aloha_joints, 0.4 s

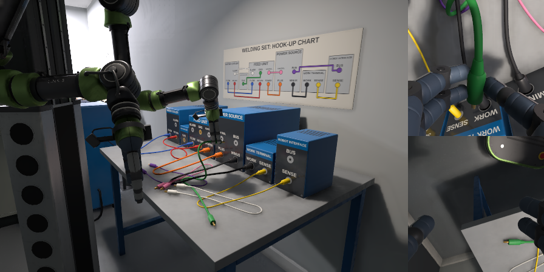R joints 4 -43 138 -36 -77 -107, 230 -291 1002, 6 2 -100, -30 95 0, 84, tips 0 -51 145, 12 50 147, -12 50 147. L joints -13 -5 108 -40 -100 -87, 452 210 977, 13 -3 -99, 7 100 -2, 11, tips 0 14 144, 12 -14 146, -12 -14 146. Torso joints 794. Base. Camera 362 -800 1230, 4 97 -22, 100 -4 0
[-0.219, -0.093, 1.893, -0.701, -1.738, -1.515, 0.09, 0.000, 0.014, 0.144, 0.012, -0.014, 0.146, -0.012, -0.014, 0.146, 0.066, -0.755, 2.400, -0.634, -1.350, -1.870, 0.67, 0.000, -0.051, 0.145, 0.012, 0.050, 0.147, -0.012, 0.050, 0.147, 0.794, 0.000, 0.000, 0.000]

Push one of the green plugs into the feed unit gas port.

[0.077, -0.223, 2.019, -0.714, -1.724, -1.525, 0.00, 0.000, -0.009, 0.133, 0.012, 0.007, 0.136, -0.012, 0.007, 0.136, 0.065, -0.755, 2.400, -0.635, -1.350, -1.869, 0.67, 0.000, -0.051, 0.145, 0.012, 0.050, 0.146, -0.012, 0.050, 0.147, 0.794, 0.000, 0.000, 0.000]
